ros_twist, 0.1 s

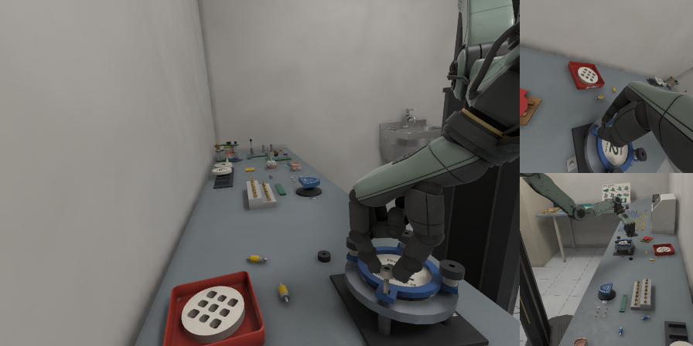R 670 187 113, 0 0 -100, 37 -93 0, 1, tips 20 42 148, 21 71 150, 8 53 76, -13 51 67. Camera 929 355 317, -44 -86 -25, -88 48 -8

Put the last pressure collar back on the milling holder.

twist: {linear: {x: 0.001, y: 0.006, z: -0.011}, angular: {x: 0.00, y: 0.00, z: 0.00}}
gripper: {position: 0.000}
thumb: {thumb_x: 0.000, thumb_y: 0.000, thumb_z: 0.000}
index: {index_x: 0.000, index_y: 0.000, index_z: 0.000}
middle: {middle_x: 0.000, middle_y: 0.000, middle_z: 0.000}
ring: {ring_x: 0.000, ring_y: 0.000, ring_z: 0.000}
